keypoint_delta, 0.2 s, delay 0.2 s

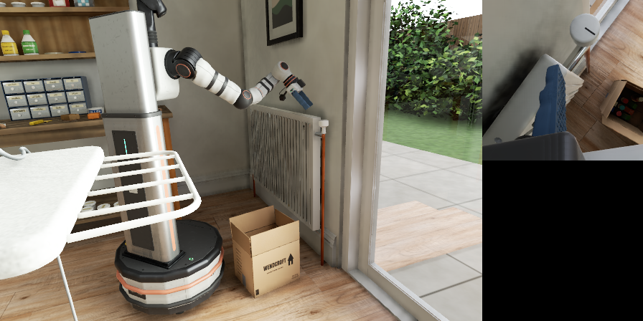R 310 155 1425, 60 77 -23, -36 0 -93, 96. Camera 990, -2 28 96, 100 6 0

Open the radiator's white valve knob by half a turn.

done
